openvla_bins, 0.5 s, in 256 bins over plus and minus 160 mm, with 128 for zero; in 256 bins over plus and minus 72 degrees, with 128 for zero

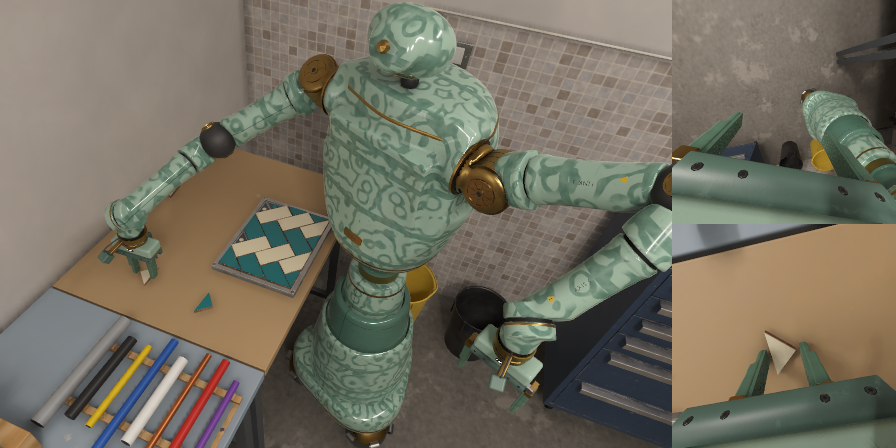R -516 126 1233, -8 72 69, -95 -27 17, 42. L 297 308 889, -9 72 69, -68 -55 48, 110. Base. Camera 1808, 8 -72 -69

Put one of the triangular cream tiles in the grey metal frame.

129 124 125 127 128 128 52 128 128 128 128 128 128 255 128 128 128
